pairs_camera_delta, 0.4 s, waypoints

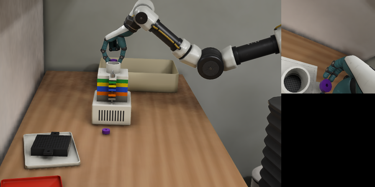R -101 -129 1779, -4 95 29, -95 -13 29, 31, tips 16 24 124, 24 70 125, 6 70 125, -9 40 64, -21 39 58. Base. Camera 623, 5 -95 -30

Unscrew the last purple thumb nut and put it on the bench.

position x=-1 y=+0 z=-1 rotation rx=-2.0 ry=+45.6 rz=+14.1 grip=-4 thumb thumb_x=-1 thumb_y=+3 thumb_z=+0 index index_x=-1 index_y=-3 index_z=+0 middle middle_x=+0 middle_y=-4 middle_z=+0 ring ring_x=+0 ring_y=+0 ring_z=+2 little little_x=+0 little_y=+0 little_z=+0 | base forward=-1 left=+0 turn_left=+0.0
